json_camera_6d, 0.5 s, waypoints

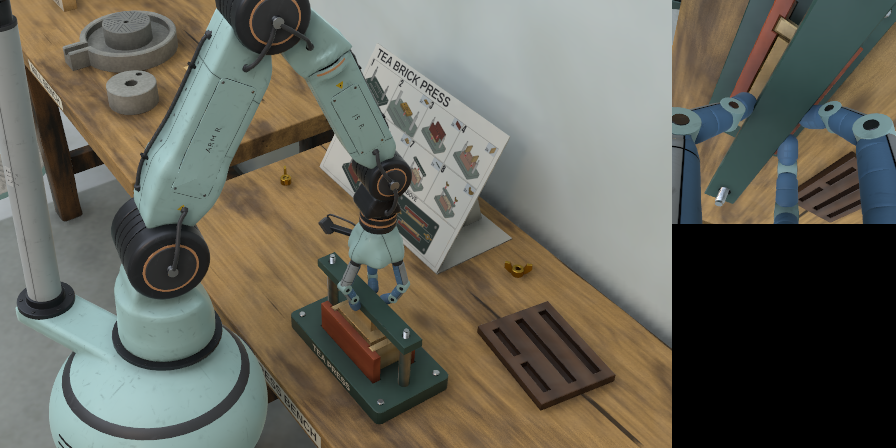R 61 120 1621, -3 81 59, 83 -31 47, 33, tips 0 -33 147, 15 13 143, -15 13 143. Base. Camera 2060, -1 -77 -63
{"arm": {"position": [0.061, 0.120, 1.621], "rotation": [-0.558, -0.505, 0.659, 0.829, -0.307, 0.467], "gripper": 0.033, "thumb": [0.000, -0.033, 0.147], "index": [0.015, 0.013, 0.143], "middle": [-0.015, 0.013, 0.143]}, "base": [0.000, 0.000, 0.000]}

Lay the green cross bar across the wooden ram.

{"arm": {"position": [0.061, 0.113, 1.616], "rotation": [-0.558, -0.505, 0.659, 0.829, -0.305, 0.468], "gripper": 0.036, "thumb": [0.000, -0.036, 0.147], "index": [0.017, 0.015, 0.143], "middle": [-0.017, 0.014, 0.143]}, "base": [0.000, 0.000, 0.000]}
